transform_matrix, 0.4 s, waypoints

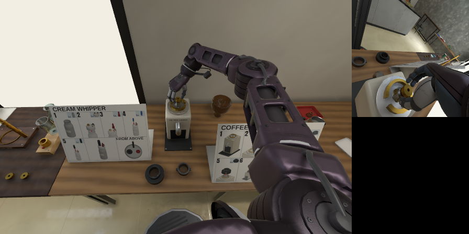R 557 -216 265, 0 0 -100, -19 98 0, 32, tips 13 17 104, 20 62 105, 5 62 105, -8 34 55, -18 32 50. Base. Head -22 51. Camera 122 -31 722, 58 -23 -78, -37 -93 0
matrix: -0.982 -0.191 0.000 0.557 -0.191 0.982 0.005 -0.216 -0.001 0.005 -1.000 0.265; gripper: 0.032; thumb: 0.013 0.017 0.104; index: 0.020 0.062 0.105; middle: 0.005 0.062 0.105; ring: -0.008 0.034 0.055; little: -0.018 0.032 0.050
base: 0.000 0.000 0.000
head: -0.381 0.894

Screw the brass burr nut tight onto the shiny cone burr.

matrix: -0.982 -0.190 0.000 0.558 -0.190 0.982 0.004 -0.216 -0.001 0.004 -1.000 0.265; gripper: 0.020; thumb: 0.013 0.024 0.104; index: 0.020 0.055 0.105; middle: 0.005 0.055 0.105; ring: -0.009 0.034 0.055
head: -0.373 0.893
